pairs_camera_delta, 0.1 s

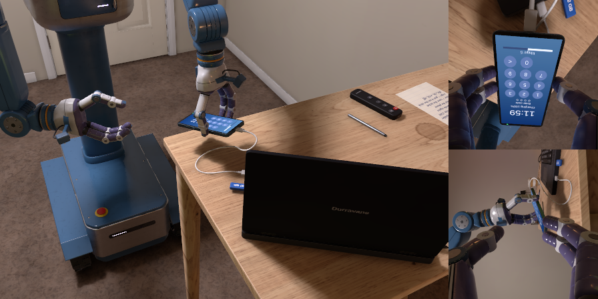R -234 -74 994, 100 -1 -1, 1 76 65, 50, tips 0 -34 145, 12 33 146, -12 33 146. L -20 -67 1039, 6 84 54, -55 48 -68, 69, tips 0 46 146, 12 -40 147, -12 -41 147. Camera 705, 3 -77 -63

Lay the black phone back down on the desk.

R: position x=+0 y=+0 z=+0 rotation rx=+0.0 ry=+0.0 rz=+0.0 grip=+1 thumb thumb_x=+0 thumb_y=+0 thumb_z=+0 index index_x=+0 index_y=+0 index_z=+0 middle middle_x=+0 middle_y=+0 middle_z=+0 | L: position x=+10 y=-2 z=+9 rotation rx=-0.5 ry=+8.9 rz=+4.1 grip=-15 thumb thumb_x=+0 thumb_y=-27 thumb_z=-5 index index_x=+0 index_y=+24 index_z=-4 middle middle_x=+0 middle_y=+24 middle_z=-4
